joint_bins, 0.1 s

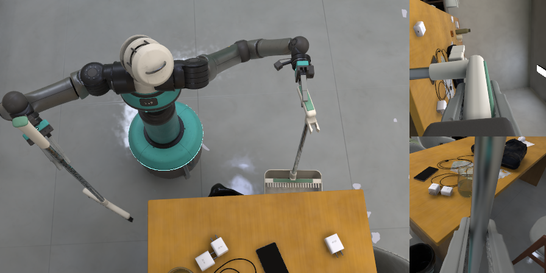R joints 90 69 -27 109 -76 86 11, 388 -222 1122, 71 53 -46, 60 -80 0, 18. L joints -48 35 103 104 130 -66 41, 169 553 1000, 100 -5 7, -7 -3 100, 26. Torso joints 25. Camera 850 248 2473, -36 -3 -93, 4 100 -4

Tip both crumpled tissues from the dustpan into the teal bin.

129 127 128 128 127 129 129 0 130 137 133 120 131 114 131 0 128
